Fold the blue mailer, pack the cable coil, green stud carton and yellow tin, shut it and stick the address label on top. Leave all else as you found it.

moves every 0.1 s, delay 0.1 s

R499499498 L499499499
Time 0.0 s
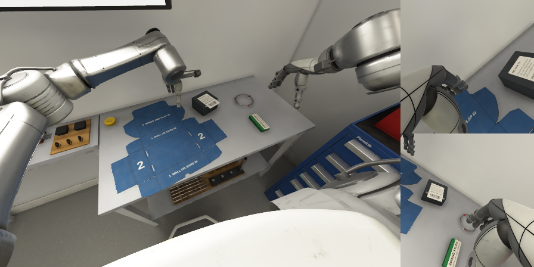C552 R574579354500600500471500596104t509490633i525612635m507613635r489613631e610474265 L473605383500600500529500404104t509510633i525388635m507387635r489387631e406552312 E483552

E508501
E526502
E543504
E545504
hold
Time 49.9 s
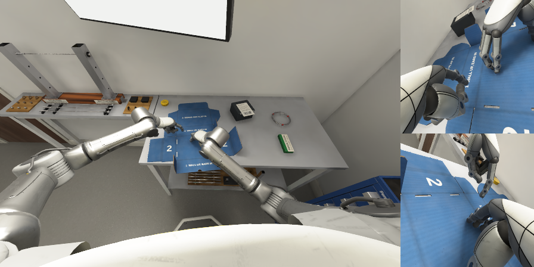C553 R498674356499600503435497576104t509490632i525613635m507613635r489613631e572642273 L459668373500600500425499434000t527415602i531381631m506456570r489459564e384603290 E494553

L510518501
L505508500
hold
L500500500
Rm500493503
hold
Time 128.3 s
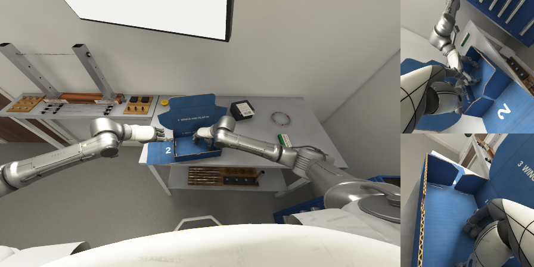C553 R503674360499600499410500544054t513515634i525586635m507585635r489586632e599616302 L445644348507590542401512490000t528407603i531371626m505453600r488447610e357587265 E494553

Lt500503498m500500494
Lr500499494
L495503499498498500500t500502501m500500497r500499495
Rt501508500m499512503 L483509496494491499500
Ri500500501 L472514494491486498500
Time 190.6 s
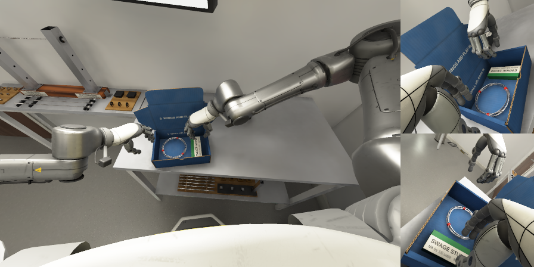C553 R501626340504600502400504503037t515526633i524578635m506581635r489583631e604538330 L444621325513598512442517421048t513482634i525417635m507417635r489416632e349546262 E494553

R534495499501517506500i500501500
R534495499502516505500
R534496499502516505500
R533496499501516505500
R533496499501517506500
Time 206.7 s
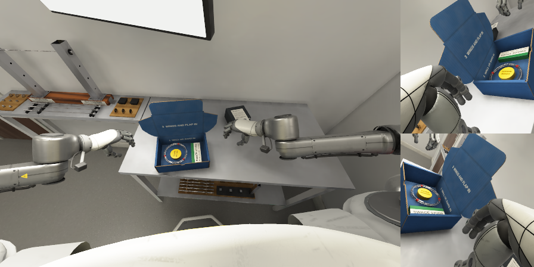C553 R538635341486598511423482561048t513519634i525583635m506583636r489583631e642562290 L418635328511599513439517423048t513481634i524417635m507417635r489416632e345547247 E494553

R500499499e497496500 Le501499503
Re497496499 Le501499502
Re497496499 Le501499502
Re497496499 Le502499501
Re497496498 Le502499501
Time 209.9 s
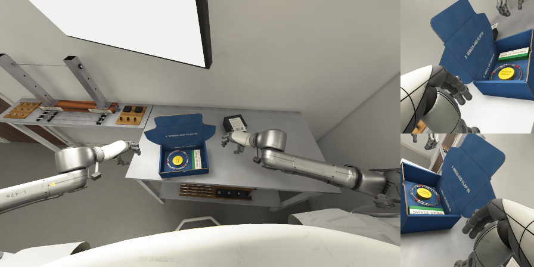C553 R538654341487598511423482562048t513519634i525583635m506583636r489583631e637598272 L418654328511599513439517423048t513481634i524417635m507417635r489416632e346571242 E494553

Le506527482
Le509532481
Le512536480
Le516541479
Le522547479
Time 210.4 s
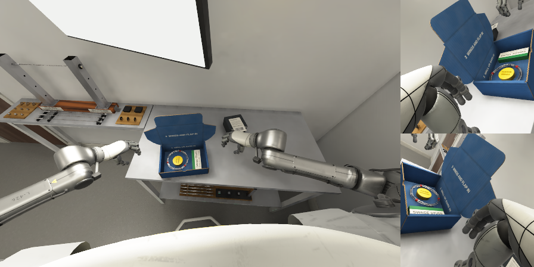C553 R538654341487598511423482562048t513519634i525583635m506583636r489583631e637598272 L418654328511598513439517423048t513481634i524417635m507417635r489416632e350586231 E494553

Le529552480
Le530547484
Le519528492
hold
hold
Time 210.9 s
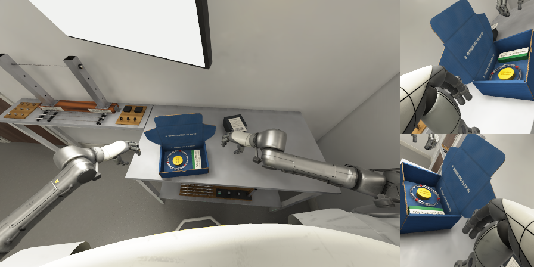C553 R538654341486598511423482562048t513519634i525583635m506583636r489583631e637598272 L418654328511598513439517423048t513481634i524417635m507417635r489416632e363608222 E494553

R492485506502507501500t500501500m500499500r500499500 L498493506499497494500
R484471512504514502500t501503500i500496500m500496500r500497500 L497487512497494488500
R481466514505518502500t501508499i500497500m500498499 L496485514495493485500
R481465514505518502500t500501500i500500501m500499500r500499500 L496485514495493484500
R482465514505518502500t500501500i500499500m500499500r500499500 L496484515496493484500
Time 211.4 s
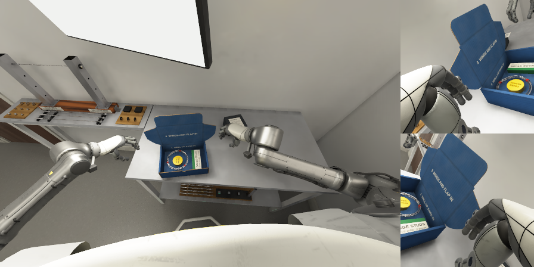C553 R532643347487597519438477575040t514524634i525580635m506580635r489581631e631607273 L417649333527596509449523417048t513481634i524417635m507417635r489416632e362607225 E494553

R482465515506518502500t500509499i500494499m500496500 L496485515496493485500
R481465515506518502500t500499500i500498500m500499500 L497486515496493485500
R480465514505518502500 L497485516496493485500
R476466514505518502500 L497486521495493485500
R470468513505517502500 L497487528496493485500
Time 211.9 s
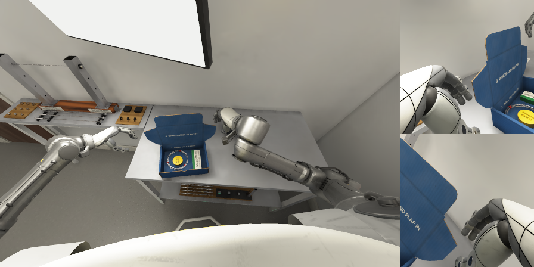C553 R522624356491595531467468589039t514523634i525578636m506579635r489580631e610621283 L416641342553585507468528409048t513481634i524417635m507417635r489416632e361606230 E494553

R461476508504514501500 L499491537497494489500
R453485503503509501500e438505531 L502495543498496494500
R448493498e444502524 L515499541
R448499495501501500500e448501516 L529501534
R449502493e451500511 L541502521
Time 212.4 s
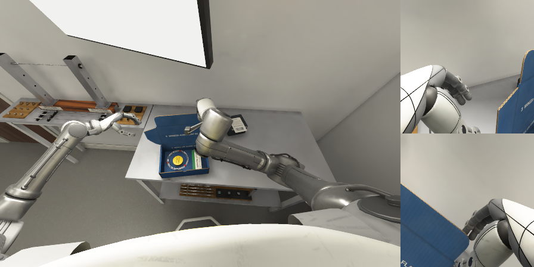C553 R498615358496593537484463591040t514522634i525579636m506579635r489580631e580626299 L421638362564576507478527406048t513481634i524417635m507417635r489416632e367610247 E494553

R453502492e456499509 L545502509
R471501494e473499505 L530501501501500500500
R491500497e491499502 L511500499
R500499499e500499500
Rt500501500i500497500m500498500r500498500e501499500
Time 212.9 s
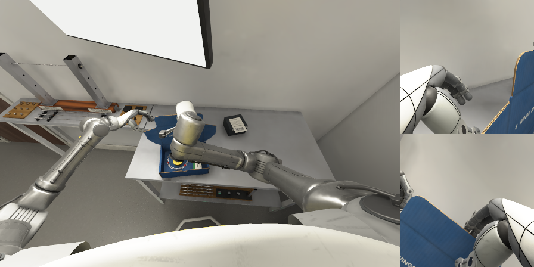C553 R482616356496593538484462591040t514522634i525579636m506579635r489580631e562626303 L434639367564576507478528406048t513481634i524417635m507417635r489416632e374616255 E494553

Rt501504500i500494500m500495500r500495500
Ri500494500m500495500r500495500
Rt501504500i500494500m500495500r500495500
Rt501503500i500494500m500495500r500495500
Rt501503500i500494499m500495500r500495500
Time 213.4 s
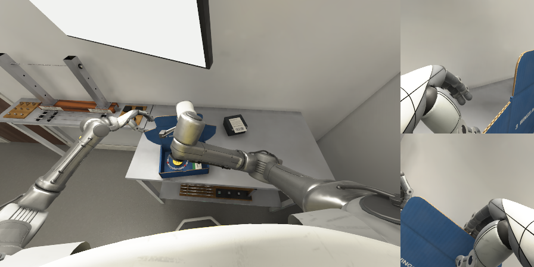C553 R482617357496593538484462591029t515526634i525571636m506573635r489574631e562626303 L434639367564576508478528406048t513481634i524417635m507417635r489416632e374616255 E494553

Rt501503500i500493499m500495500r500495500
Rt501503500m500495500r500495500
Rt501504500i500496500m500495500r500495500
Ri500496500m500495500r500495500
Rt501504500i500496500m500495500r500495500
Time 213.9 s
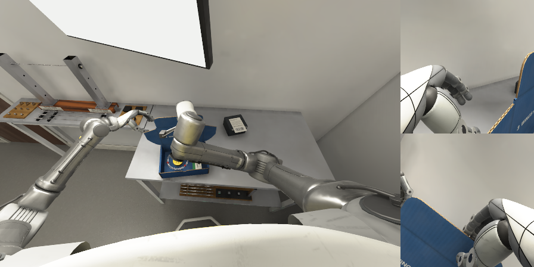C553 R482617357496593538484462591016t515531634i525563635m506564635r489565631e562626303 L434639367564576508478528406048t513481634i524417635m507417635r489416632e374616255 E494553

Rt501504500i500495500m500495500r499495500
Rt501504500i500495500m500495500r499495500
Rt501504501i500495500m500495500r500494500
Rt501504501i500496500m500496500
Rt501505501i500500499
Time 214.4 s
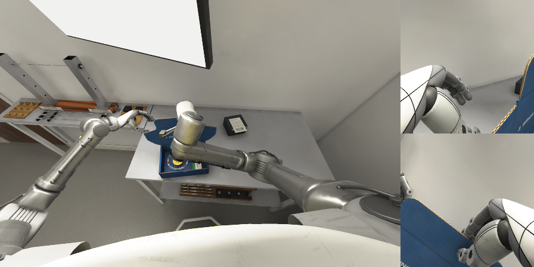C553 R482617357496593538484462591003t516537634i525557636m506556636r489557632e562626303 L434639367564576508478528406048t513481634i524417635m507417635r489416632e374616255 E494553

Rt500502500i500499500
R501500499t502516494i498490496m500495497r500496500
R501501499t503530486i496481492m499491495r500495498
Rt505539479i494477488m499488493r500492496
Rt505537480i497477488r500492496
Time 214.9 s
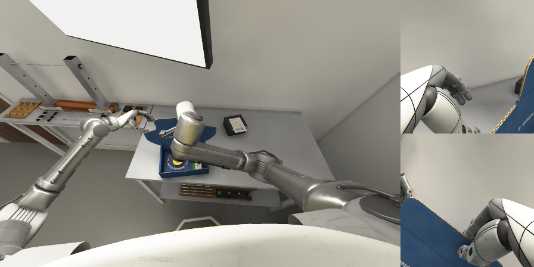C553 R482617357496593537483462591000t517541634i520555635m506555635r489555632e562626303 L434639367564576508478528406048t513481634i524417635m507417635r489416632e374616255 E494553

Rt504537480i498476488m499488493r500493497
Rt504536480i496477488
Rt504536481
Rt504537481i495478489
Rt504537481 L502498499
Rt503537481r501493497
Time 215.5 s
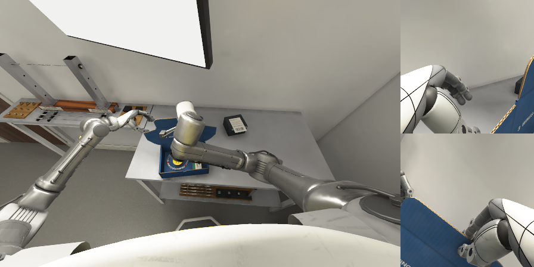C553 R482617357496593537483463591000t517542634i524555635m504554635r488554632e562626303 L434639367564576508478528406048t513481634i524417635m507417635r489416632e374616255 E494553

Rt503537481
Rt503537481
Rt503537481
Rt503537481
Rt503537481 L502500495
Rt502537481 L504500487
Rt502537481 L506501480
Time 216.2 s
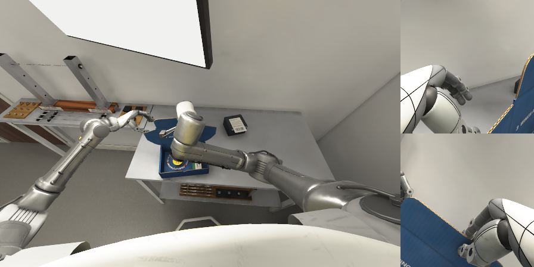C553 R482617357496593537483463591000t517541634i524555635m504554635r489554632e562626302 L435639366564576508478528406048t513481634i524417635m507417635r489416632e374616254 E494553

Rt502537481 L506501478500499501500
Rt502537481 L507501478
Rt502537481r500492496 L510502477e503508483
Rt502537481 L514503478t500502501e506510484
Rt501537481 L518502480e508510487
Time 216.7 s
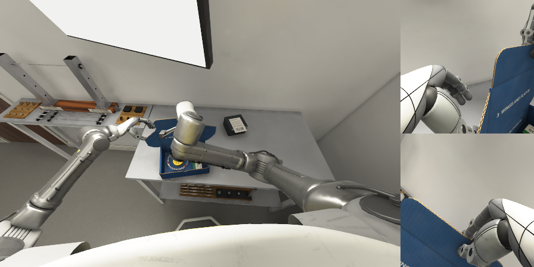C553 R482617357496593537483463591000t517541634i524554635m504554635r488554632e562626303 L438640354563577508479527406046t514479634i524417635m507417635r489416632e373618245 E494553

R502500500t501537481 L521502485e511510492
Rt501537481 L523502490t499505500e513512498
Rt501537481 L523502495499500498500t499503500i500501500m500501500r500501500e515513501
Rt501537481 L521502499498498496500e516513503
Rt501537481 L517502502497496495500t501496500i500503500m500503500r500504500e517513503
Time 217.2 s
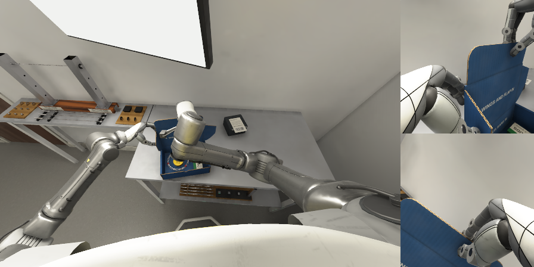C553 R482617357496593537483463591000t517541634i524554635m504554635r488554632e562627303 L449642349565576508479527406048t513482634i524418635m507418635r489417632e379625240 E494553

Rt500537481 L514502503497495495500t500495500m500501500
Rt500537481 L512502503496495495500t501492499i500503500m500501500r500505500
Rt500537481 L510501504496495495500t500494499
Rt500537481m502488494r501491495 L509501504496495495500t500493499i500504500m500503500r500504500
Rt500537481 L507501504496495495500t500494499i500503499r500503500
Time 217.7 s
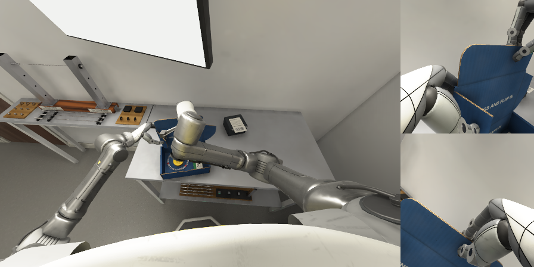C553 R482617357496593537483463591000t517541634i524554635m504554635r488554632e562626303 L454643351571570508490522403040t514476634i524421635m507420635r489423632e387631240 E494553

Rt499537481m501489494 L506502504495495495500t500495499i500503499m500503499r500503500
Rt499537481m499491495 L506502505495495496500t500495500i500502500m500502500r500503500
Rt499537481 L505501505495495497500t500496500m500502500
Rt499537481 L503500504495495497500t500496500i500502500m500502500
Rt499536481i495479489 L502500503496496498500t500494499i500504500m500503500r500502500
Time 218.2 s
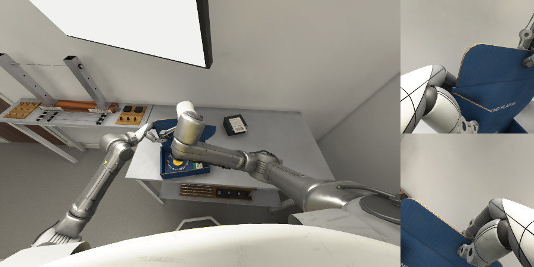C553 R482617357496593537483463591000t517541634i525554635m507554635r489555632e562626303 L457643353575566508500513401031t515472634i524426635m507424635r489427632e393634241 E494553

Rt499536481 Lt500492498i500504499m500503499r500502500
Rt499536481 Lt500491498i500504499m500503499r500503500
Rt499536481 Lt500491498i500504499m500503499
Rt499536481 Lt500491498
Rt499536481 Lt500491498i500504499m500503500r500502500
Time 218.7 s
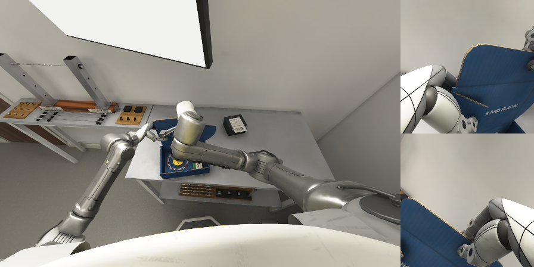C553 R482617357496593537483462591000t517541634i525554635m507554635r489554632e562626303 L457644354576565509503510401019t516466633i524432634m507428634r489431632e395635241 E494553

Rt499536482 Lt500491498i500504500m500503500
Rt499536482 Lt500491497i500504499m500503500r500502500
Rt499536482 Lt500490497i499505499m500503500r500502500
Rt499536482 Lt500490497i499506498m500504499r500503500
Rt498536482i495480490 Lt500491497i499507498
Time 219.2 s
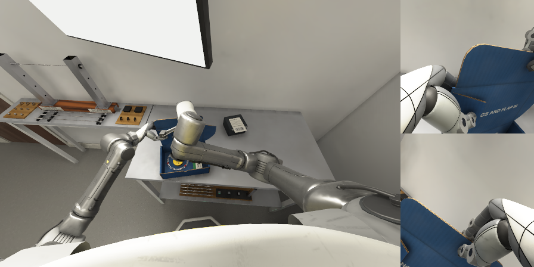C553 R482617357496593537483462591000t517541634i525554635m507554635r489554631e562626303 L457644354576565509503510401008t517458631i524436634m507433634r489434632e395635242 E494553

Rt498536482 Lt500490497i499508498m500503500r500502500
Rt498536482 Lt500489497m500502500
Rt498536482 Lt500488496i499510497m500503500r499502500
Rt498536482 Lt500486494i499511496m500504499r499502500
R501500495t498519493i497490496m500495498r500495498 L501499501t500493497i500506498m500501499r500501500
R502499488t500501500i500499500m500499500r500499500 L502499503t500501500i499500500m500499500r501499500
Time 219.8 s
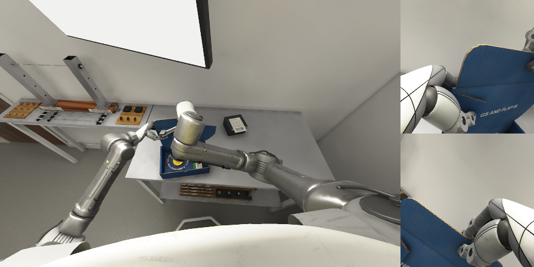C553 R482617357496593537483462591000t517541634i525554635m507554635r489554631e562626303 L457644354576565509503510401004t517458632i524437634m507437633r488437632e395635242 E494553

R503499486t500499500i500501500m500501500r500501500 Li500499500m500498500r501498500
R502498492 L502498500501501501500i500497500m500498500r500497500
R504496497t500500499i500500499m500501499r500502500 L499497497502501502500t500498499m500498500
R508493498t500499499i500500499m500501499r500502500 L495497495502502503500t500499499i500498500m500498500r500498500
R521491499t499496499i500504499m500505499r500505500 L489495494502502503500t500503500i500495501m500495501r500495500
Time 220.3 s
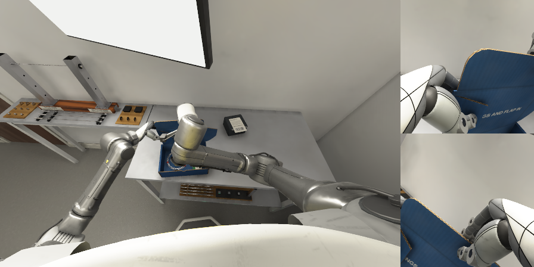C553 R483616353496593538483462591002t517539634i526558636m507557635r489556632e562628301 L457643354575566509501512401011t517461632i524435634m507435633r489434632e395635242 E494553

R539491501t499493501i500511500m500512500r500511500e532497498 L484494493502501503500t498511501i500490501m500490501r500489500
R551492504499499501500t498491501i500515499m500513500r500512500e547497494 L479493493501501503500t497518501i501487501m500487501r500489500
R555495508498497504500t498490501i499516498m500512501r500512500e555497488 L473491493501502503500t497520500i501487500m500488501r500488500
R548500513496494507500t498489500i499511499m500510500r500511500e556496482 L471485495500501506500t499503501i500499501m500500501r500499500
R536506517494491510500t498489500i499508501m500510500r500511500e552495478 L472477499499499512500t500498501i500500501m500500501r500499500
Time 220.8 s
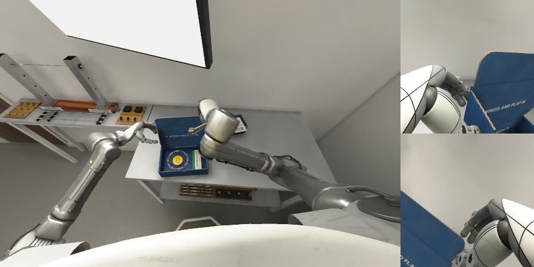C553 R505613356491593535482464591030t515528634i525576634m507572635r489571632e580627298 L444640351571570509498514401047t513482633i525418635m507420635r489420632e385629239 E494553

R526510519494490513500t499491500i500506501m500509500r500510500e546494478 L479473501499497516500i500502500
R519513519494489514500t499495500i500503501 L489475500500495517500
R515514518493489514500t500499500 L499479498503495517500
R512514518493489514500 L504481496505495517500
R510515518494489514500 L508483495506494517500
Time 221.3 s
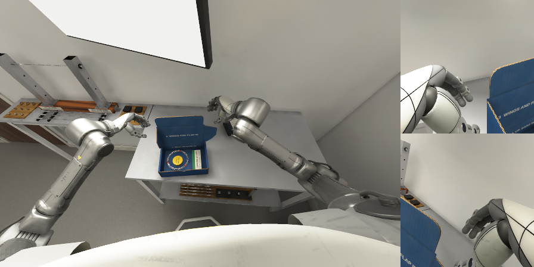C553 R515619365464591518471470591049t513518634i525583636m507583635r489583632e604623288 L436628351547587514501516401041t514478634i525421635m507421635r489420632e378623244 E494553

R510515519494489514500 L509484494506494516500
R509517519493489514500 L511485495506494516500
R507519519493489514500 L512485495507494516500
R499526516494491512500 L515485495507495516500
R487537510497495508500 L518486496506495516500
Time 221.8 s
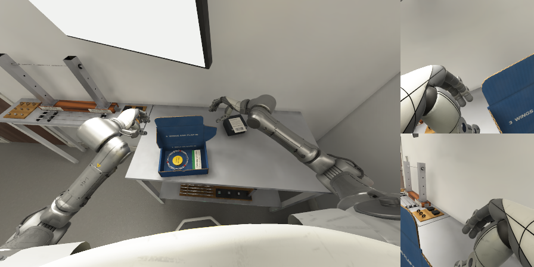C553 R518628374440580497459473587048t513518634i525583636m507583635r489583632e615614288 L440620349516594530506529404041t514478634i525421635m507421635r489420632e384626251 E494553

R482534504499498504500 L527488498505495514500
R489517500 L539492500504496510500
L548496502503498506500
R500500498500500500500 L553499504
R500500499 L553501505500500501500e542503530
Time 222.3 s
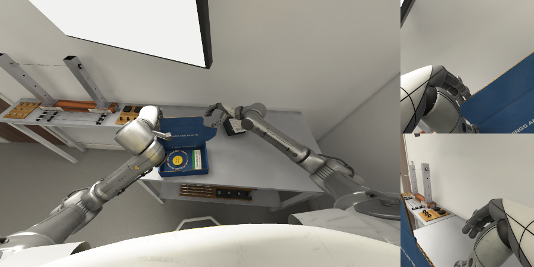C553 R513639376436576493458472586048t513518634i525583636m507583635r489583632e611617289 L458616350495593538506538408041t514478634i525421635m507421636r489420632e400630267 E494553

L552502506e541500527
L551501506e542499523
L551501505e542498520
L539501503
L518500501
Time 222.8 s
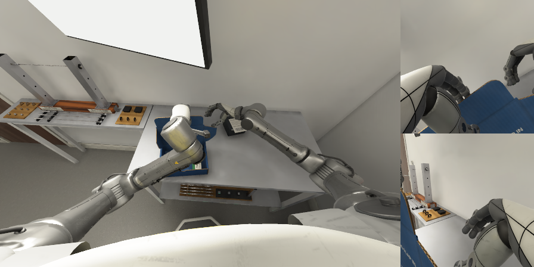C553 R513639376436576493458472586048t513518634i525583636m507583635r489583632e611617289 L486617353495593537506538408041t514478634i525421635m507421636r489420632e424631281 E494553

L503499499
hold
Lt501496500i500503500m500504500r500504500
Lt501495500i500505500m500505500r500506500
Lt501495500m500505500r500506500
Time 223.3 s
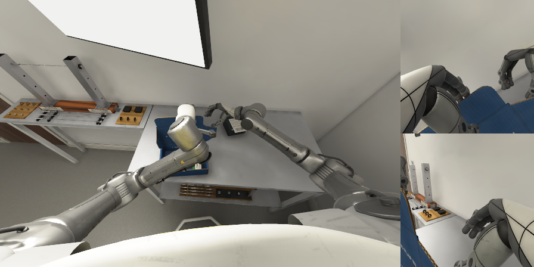C553 R513639376436576493458472586048t513518634i525583636m507583635r489583632e611617289 L489617353495593537506538408037t514476634i525422635m507423636r489422632e428631282 E494553

Lt501495500i500505500m500506500r500506500
L499499499t501495500i500504500m500506500r500506499
Lt501495500i500505500m500506500r500506499
Lt501496500i500505500m500506500r500506500
Lt501495500i500505500m500506500r500505500
